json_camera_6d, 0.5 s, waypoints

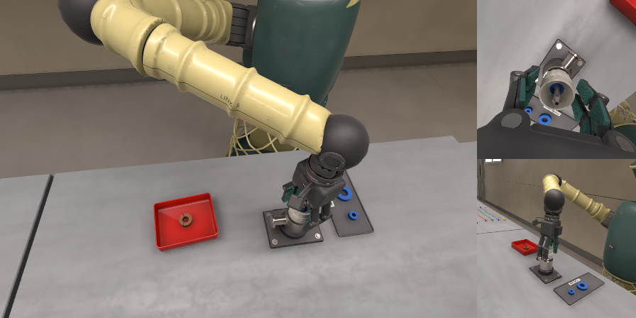R 146 111 582, -3 59 80, -48 -72 51, 69. Base. Camera 1498, 4 -58 -81
{"arm": {"position": [0.146, 0.111, 0.582], "rotation": [-0.879, 0.366, -0.307, -0.476, -0.718, 0.508], "gripper": 0.069}, "base": [0.000, 0.000, 0.000]}

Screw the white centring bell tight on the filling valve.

{"arm": {"position": [0.146, 0.111, 0.582], "rotation": [-0.033, 0.803, -0.595, -0.999, -0.048, -0.010], "gripper": 0.069}, "base": [0.000, 0.000, 0.000]}
